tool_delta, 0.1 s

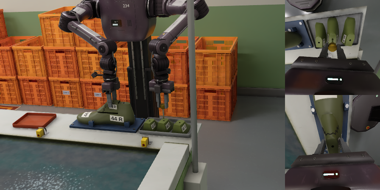R -204 703 1791, 0 100 0, 32 0 95, 47. L 46 692 1688, 0 100 0, 87 0 -50, 28. Base. Camera 825, -3 35 94, 100 7 0

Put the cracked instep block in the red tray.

R500500493500500500490 L498500506500500500472 B500500500
